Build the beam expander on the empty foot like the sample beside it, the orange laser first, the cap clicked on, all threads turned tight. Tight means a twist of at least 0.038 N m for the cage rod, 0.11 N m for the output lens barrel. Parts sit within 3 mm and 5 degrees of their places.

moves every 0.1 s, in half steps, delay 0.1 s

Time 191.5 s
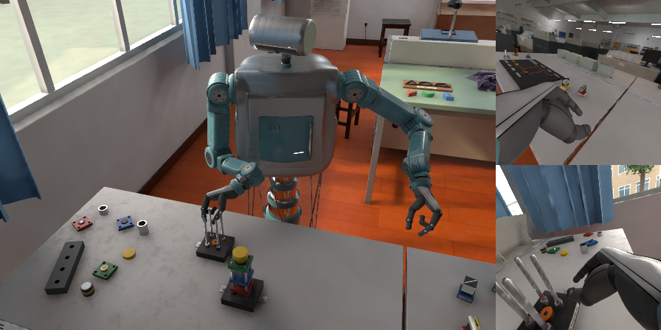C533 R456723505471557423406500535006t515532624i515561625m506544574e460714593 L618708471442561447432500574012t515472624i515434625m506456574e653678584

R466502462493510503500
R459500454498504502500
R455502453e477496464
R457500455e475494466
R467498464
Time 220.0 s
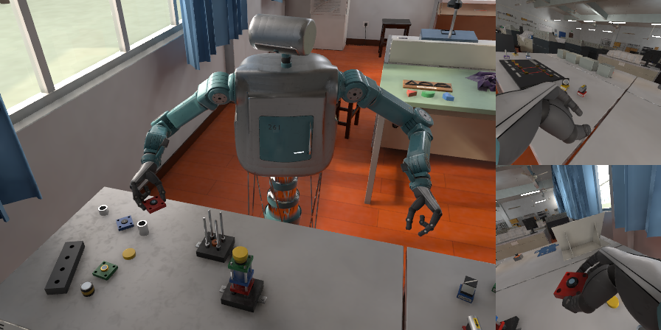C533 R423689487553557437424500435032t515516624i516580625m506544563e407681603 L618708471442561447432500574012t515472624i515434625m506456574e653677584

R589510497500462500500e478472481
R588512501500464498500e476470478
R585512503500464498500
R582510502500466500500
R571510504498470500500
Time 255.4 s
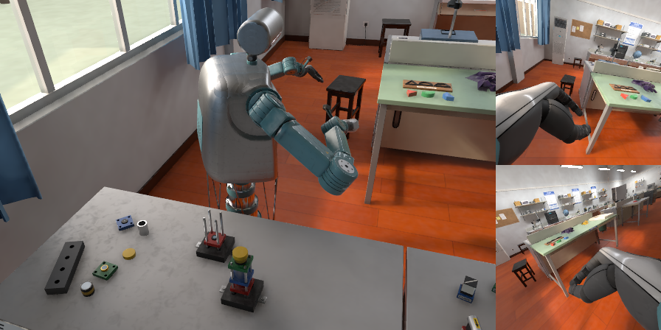C533 R588692611485555582598500518000t514538624i519549625m507544568e563672495 L581687731579562497496500400012t515472624i515434625m506456574e474683716

B500500527
B500500523
B500500519
B500500514
B500500509
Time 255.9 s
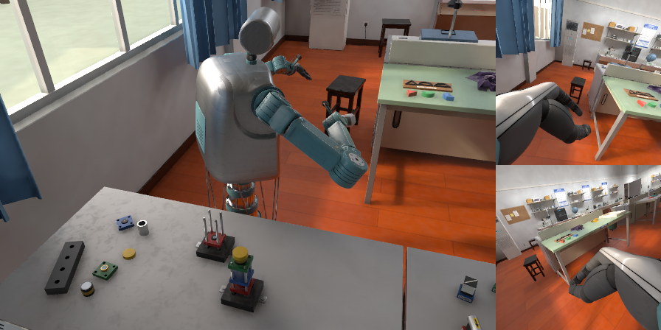C533 R586692620478555581597500526000t514538624i519549625m507544568e571672502 L569687739579562504505500400012t515472624i515434625m506456574e464683714

B500500505
hold
hold
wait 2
B500500497
B500500492
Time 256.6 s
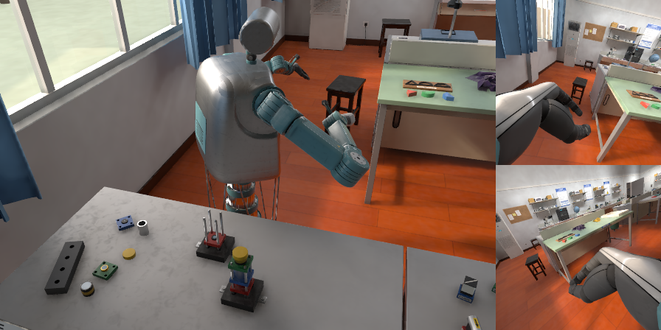C533 R586692621478555580596500527000t514538624i519549625m507544568e571672503 L568687740579562504506500400012t515472624i515434625m506456574e463683714

B500500487
B500500483
B500500479
B500500474
B500500470
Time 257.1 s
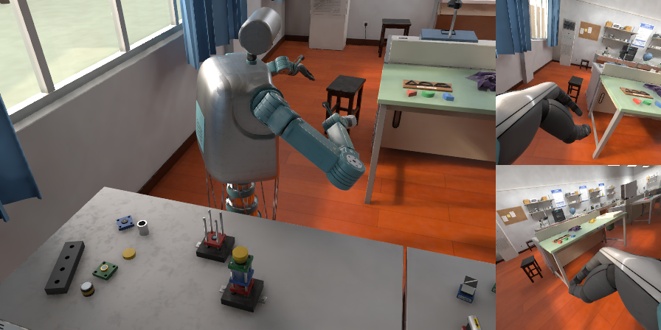C533 R587692614483555582598500521000t514538624i519549625m507544568e565672497 L577687734579562500499500400012t515472624i515434625m506456574e472683715

B500500466
B499500462
B499500457
B500500454
B500500450
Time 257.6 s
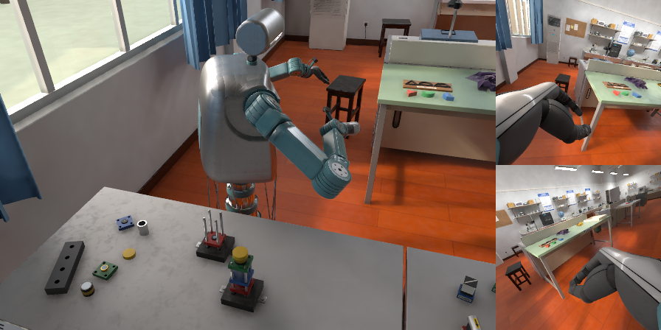C533 R589692599495555583600500506000t514538624i519549625m507544568e549672485 L596687719578562488485500401012t515472624i515434625m506456574e490683715

B500500447
B500500443
B499500440
B499500436
B500500433
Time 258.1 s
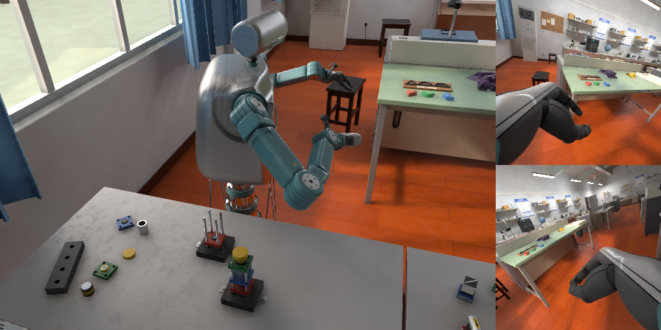C533 R588692576513555583599500485000t514538624i519549625m507544568e523672473 L620687691573562472464500407012t515472624i515434625m506456574e517683710

B500500431
B500500429
B499500426
B499500423
B499500421
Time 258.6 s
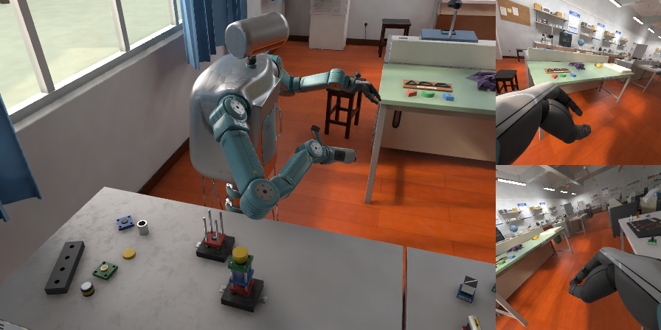C533 R579692548534555576591500459000t514538624i519550625m507544568e488672466 L641687650563562453441500420012t515472624i515434625m506456574e547683696

B500500420
B500500418
B500500417
B499499416
B499499415
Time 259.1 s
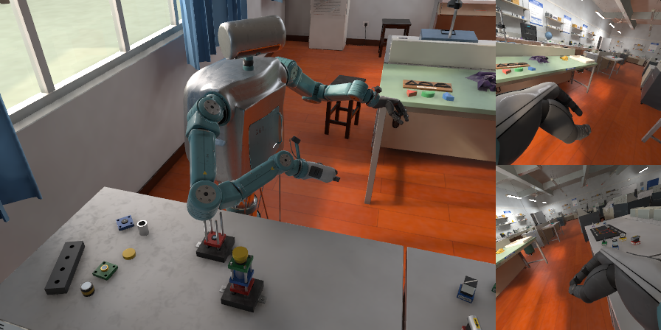C533 R560692520556555562574500433000t514538624i519550625m507544568e449672470 L651687598546562436419500442012t515472624i515434625m506456574e576683670

B499500414
B500500413
B500500413
B500500413
B499500413
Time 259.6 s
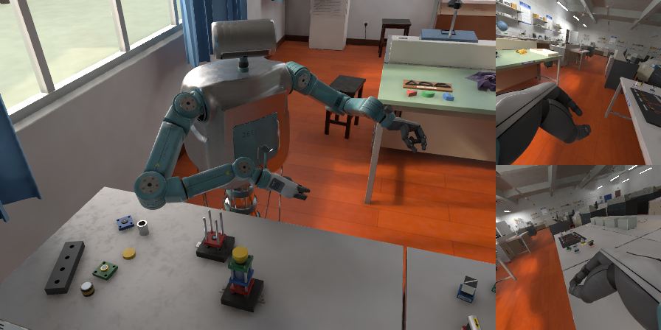C533 R532692498573555540548500412000t514538624i519550625m507544568e410672487 L643687543523562425404500471012t515472624i515434625m506456574e596683635

B499500414
Rt500504499 B499500415
Ri499501500 B500500416
B500500416
B499500418
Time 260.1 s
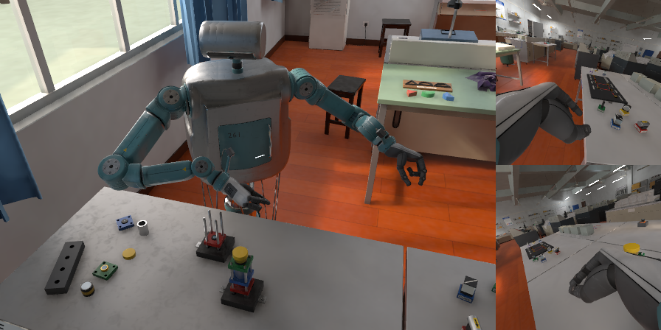C533 R498692487582555515517500402000t514539624i518550625m507544568e379672515 L618687494497562421400500504012t515472624i515434625m506456574e603683596

B499500420
B499500421
B500500423
Rt500503499 B500500426
Ri500502500 B500500428
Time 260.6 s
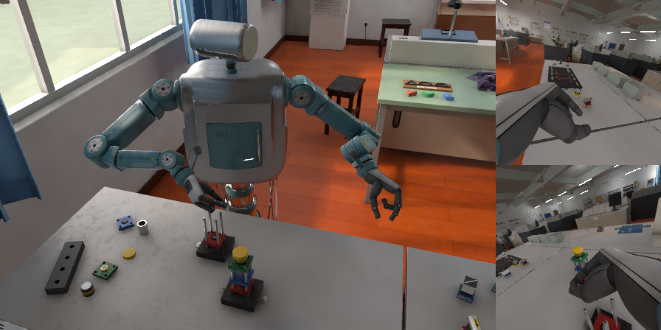C533 R466692487583555489487500401000t514538624i518549625m507544568e361672549 L582687457474562426406500533012t515472624i515434625m506456574e598683560

B499500430
B499500433
B500500437
B500500440
Ri500502500 B500500443
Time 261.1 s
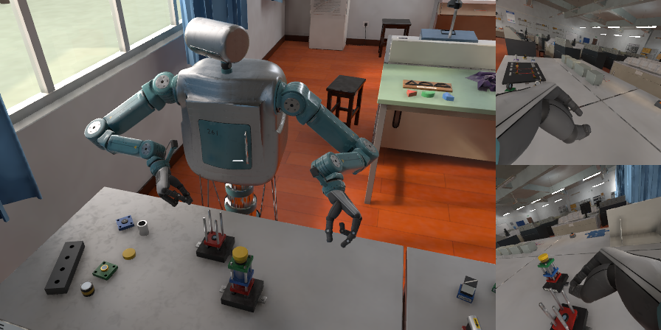C533 R439692494577555469463500407000t514538624i518549625m507544568e354672580 L544687436456562435417500556012t515472624i515434625m506456574e586683532

B499500446
B499500450
B500500454
B500500457
B500500461
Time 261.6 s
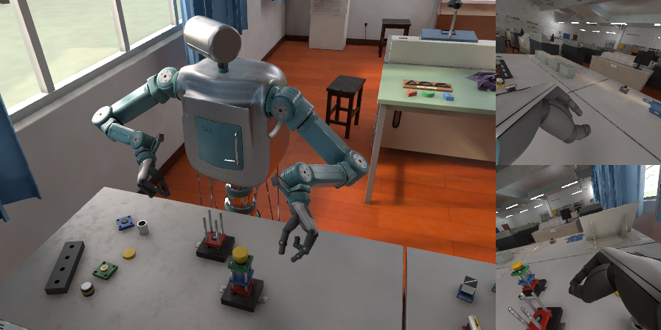C533 R420692504570555454445500416000t514538624i518549625m507544568e353672604 L512687427444562445430500571012t515472624i515434625m506456574e573683514

B500500465
B500500470
B500500474
B500500478
B500500483
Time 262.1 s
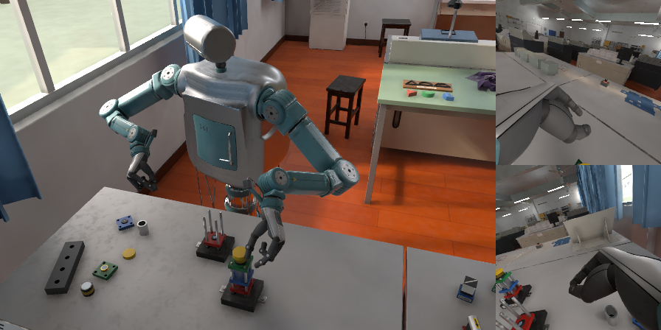C533 R410692512564555446436500423000t514538624i518549625m507544568e355672618 L492687424438562452439500579012t515472624i515434625m506456574e563683504

B500500487
B500500492
B500500496
hold
hold
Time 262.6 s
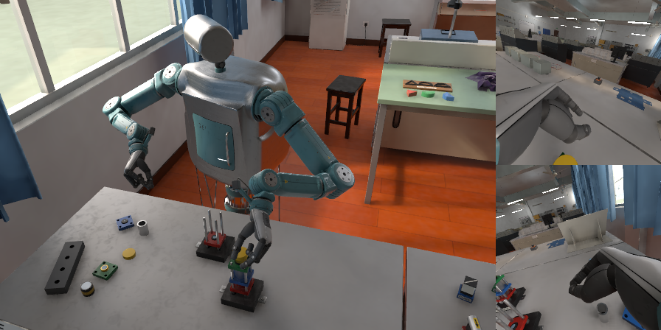C533 R407692514562555444433500426000t514538624i518549625m507544568e356672622 L486687424436562454441500581012t515472624i515434625m506456574e561683502

R494504499500502500500i501502500
R484508498500504500500t500496500i500509502m500500501
R470516495500510500500t500478502i498527504m500499503
R458524495500514500500t500462501i498541503m500499505
R443532491500520500500t500463500i497541500m500500505
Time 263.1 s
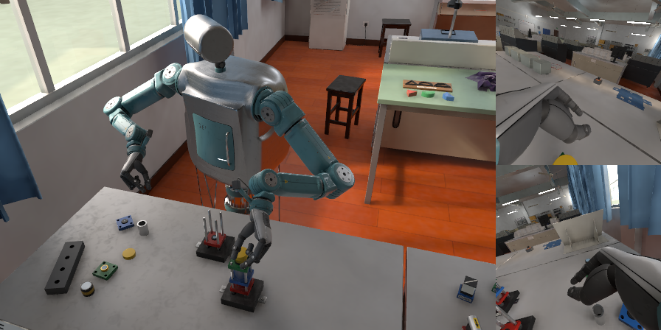C533 R401695513558555440428500430021t514521626i517570629m507543571e357674623 L486687424436562454441500581012t515472624i515434625m506456574e561683502

R429538488502524500500t501476498i499526497
R419544488502528500500t500491498i499510497
R415548487500528502500t501498499
R415548487500528502500i500500499e510518500
R415546485502530500500t501501500e510518494
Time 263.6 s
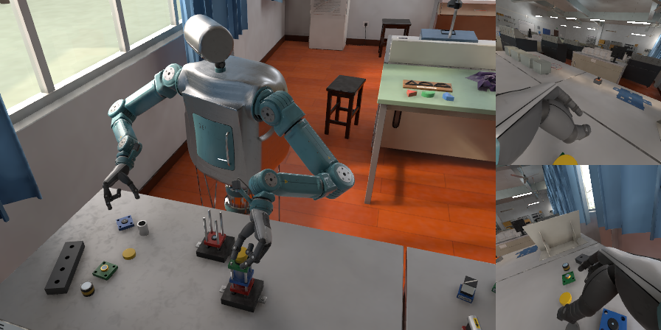C533 R382706510544556430415500447056t515499624i516595626m507544574e359677626 L486687424436562454441500581012t515472624i515434625m506456574e561683502

R415548485502530500500i500499500e513522489
R415548485502530500500e518524485
R415546485500530502500e517526481
R417546486502530502500
R420546484502528500500t500501501i500499500
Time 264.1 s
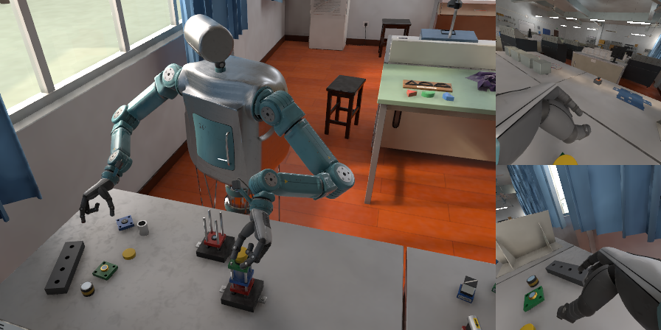C533 R359718506524557421404500471054t515500624i516594626m507544574e362683623 L486687424436562454441500581012t515472624i515434625m506456574e561683502

R425542485500526500500
R437536490500522500500
R451528491502518500500
R467518493502512502500
R480510496500508502500
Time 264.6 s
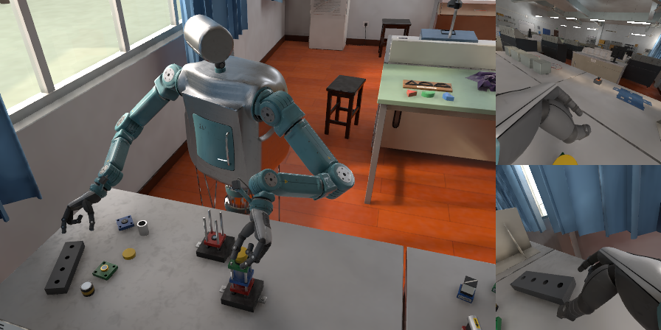C533 R341728502507558419400500491053t515501625i516593626m507544574e367689615 L486687424436562454441500581012t515472624i515434625m506456574e561683502

R490504498500504500500
hold
hold
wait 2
R501506496
R501512488
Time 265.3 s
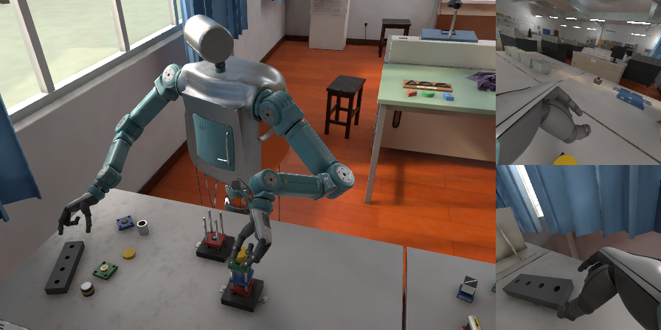C533 R339729502506557418400500493053t515501625i516593626m507544574e368689614 L486687424436562454441500581012t515472624i515434625m506456574e561683502

R503520478
R502522474e513506468
R503520476e513504470
R502516480e512504476
R502516484e509506479
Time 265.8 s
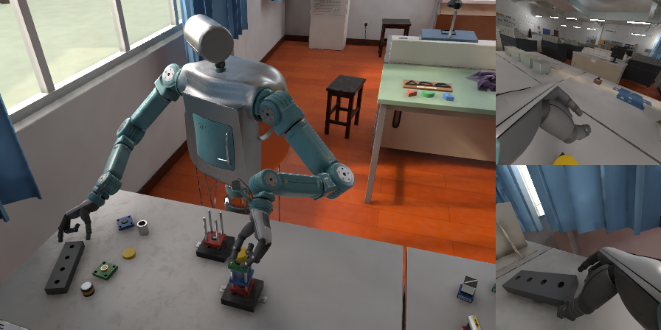C533 R340734496506557418400500493053t515501625i516593626m507544574e371691607 L486687424436562454441500581012t515472624i515434625m506456574e561683502

R500514484e509506479
R499512485e508504481
R503508488e507502485
R501506494e506502491
Re503502497
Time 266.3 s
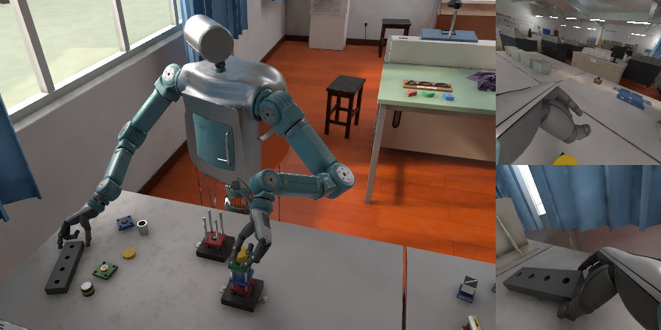C533 R340737493506557418400500493053t515501625i516593626m507544574e373692603 L486687424436562454441500581012t515472624i515434625m506456574e561683502

hold
Rt500501500i500498500
Rt500503500i500496500
hold
Rt499503500i499496500
Rt499503500i499496500
Rt500503500
Ri500497500
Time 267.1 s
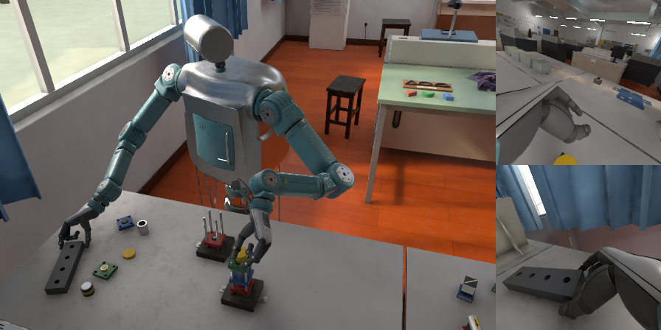C533 R340737493506558418400500493044t515506625i515586626m507544574e373692603 L486687424436562454441500581012t515472624i515434625m506456574e561683502

Rt500503500i500497500
Ri500497500
Rt500503500i500497500
Ri500496500
Rt500502500
Rt500503500i500500499
Rt500499500i500500499
Rt501505500i501494500m500500499
Rt501511499i501487499m500500497
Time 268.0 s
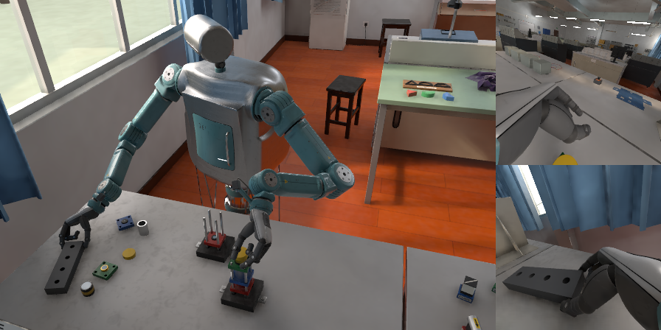C533 R340737493506558418400500493039t515509625i515583625m507544574e373692603 L486687424436562454441500581012t515472624i515434625m506456574e561683502

Rt501515499i502484499
Rm500500497
Rt500517498i501483498m500500497
Rt501517498m500500497
Rm500500497
Rm500500497
